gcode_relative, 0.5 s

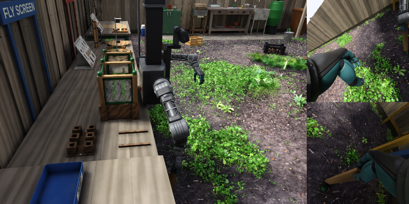R 121 -387 318, -22 27 -94, -3 -96 -27, 5, tips 15 37 124, 24 57 125, 8 57 124, -10 43 56. L 439 229 729, 0 0 -100, -49 87 -1, 44, tips 15 -17 124, 24 -76 125, 6 -77 126, -10 -40 66. Base. Camera -198 -1498 1481, 12 87 -47, 99 -13 2

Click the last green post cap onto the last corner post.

T1 G91 G1 X-0.1 Y-3.5 Z-0.4 A0.0 B0.0 C0.0 S0.0
T2 G91 G1 X0.0 Y0.0 Z0.0 A0.0 B0.0 C0.0 S44.2
